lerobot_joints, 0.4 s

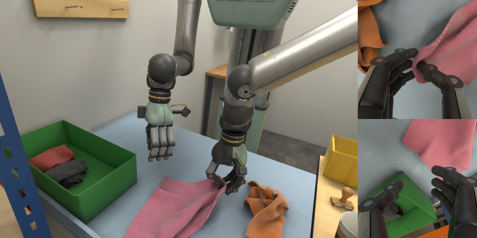R joints 7 -2 -19 97 -16 -95 -23, 509 -62 143, 17 4 -98, 50 85 12, 48, tips 0 -33 145, 23 32 146, 0 32 147, -23 32 147. L joints 72 26 -116 92 -55 -18 -80, 442 133 71, 1 0 -100, 59 -81 1, 5, tips 0 8 142, 23 -8 145, 0 -15 147, -23 -9 145. Torso joints 940. Base. Camera 922 271 506, -76 -47 -44, -55 83 5
{"right_j1.pos": 6.9, "right_j2.pos": -2.4, "right_j3.pos": -19.4, "right_j4.pos": 97.3, "right_j5.pos": -16.3, "right_j6.pos": -94.5, "right_j7.pos": -23.3, "right_grip.pos": 38, "right_thumb_x.pos": 0.0, "right_thumb_y.pos": -33.1, "right_thumb_z.pos": 145.3, "right_index_x.pos": 23.0, "right_index_y.pos": 32.0, "right_index_z.pos": 146.4, "right_middle_x.pos": 0.0, "right_middle_y.pos": 32.2, "right_middle_z.pos": 146.8, "right_ring_x.pos": -23.0, "right_ring_y.pos": 32.0, "right_ring_z.pos": 147.0, "left_j1.pos": 71.7, "left_j2.pos": 25.8, "left_j3.pos": -116.5, "left_j4.pos": 91.8, "left_j5.pos": -55.4, "left_j6.pos": -17.7, "left_j7.pos": -79.6, "left_grip.pos": 4, "left_thumb_x.pos": 0.0, "left_thumb_y.pos": 8.1, "left_thumb_z.pos": 142.4, "left_index_x.pos": 23.0, "left_index_y.pos": -8.1, "left_index_z.pos": 144.9, "left_middle_x.pos": 0.0, "left_middle_y.pos": -14.9, "left_middle_z.pos": 146.8, "left_ring_x.pos": -23.0, "left_ring_y.pos": -8.6, "left_ring_z.pos": 145.2, "t1.pos": 939.7, "forward.pos": 0.0, "left.pos": 0.0, "turn_left.pos": 0.0}

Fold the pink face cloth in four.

{"right_j1.pos": 7.1, "right_j2.pos": -4.4, "right_j3.pos": -21.5, "right_j4.pos": 90.7, "right_j5.pos": -15.7, "right_j6.pos": -93.7, "right_j7.pos": -22.4, "right_grip.pos": 38, "right_thumb_x.pos": 0.0, "right_thumb_y.pos": -33.3, "right_thumb_z.pos": 145.3, "right_index_x.pos": 23.0, "right_index_y.pos": 31.7, "right_index_z.pos": 146.3, "right_middle_x.pos": 0.0, "right_middle_y.pos": 31.6, "right_middle_z.pos": 146.7, "right_ring_x.pos": -23.0, "right_ring_y.pos": 31.5, "right_ring_z.pos": 146.9, "left_j1.pos": 71.7, "left_j2.pos": 25.8, "left_j3.pos": -116.5, "left_j4.pos": 91.8, "left_j5.pos": -55.3, "left_j6.pos": -17.7, "left_j7.pos": -79.6, "left_grip.pos": 0, "left_thumb_x.pos": 0.0, "left_thumb_y.pos": -1.9, "left_thumb_z.pos": 137.3, "left_index_x.pos": 23.0, "left_index_y.pos": -4.6, "left_index_z.pos": 143.6, "left_middle_x.pos": 0.0, "left_middle_y.pos": -6.0, "left_middle_z.pos": 144.2, "left_ring_x.pos": -23.0, "left_ring_y.pos": -5.1, "left_ring_z.pos": 143.7, "t1.pos": 939.7, "forward.pos": 0.1, "left.pos": -0.1, "turn_left.pos": 0.0}
